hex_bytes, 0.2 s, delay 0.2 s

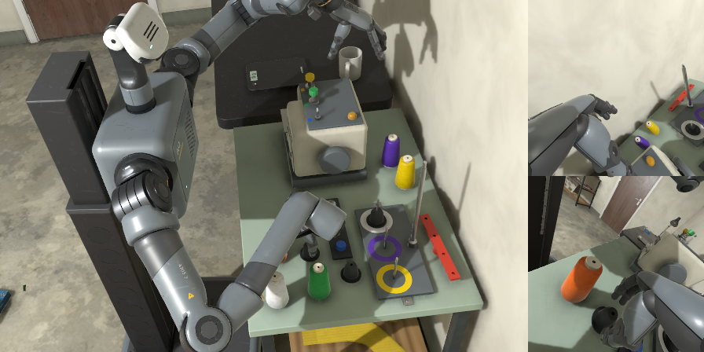R 19 1139 911, 0 100 0, -22 0 98, 51, tips 17 13 123, 27 80 125, 6 81 124, -16 80 121. L 161 779 1199, 0 100 0, -100 0 4, 96, tips 17 13 122, 29 -106 123, 6 -107 125, -18 -107 121. Camera 1184, -6 70 71, 100 8 0

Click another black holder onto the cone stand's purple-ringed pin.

7FD7FF88080080080076A800800800800800800800800800800800800800800800800800800000800800800800800800800800800800800800
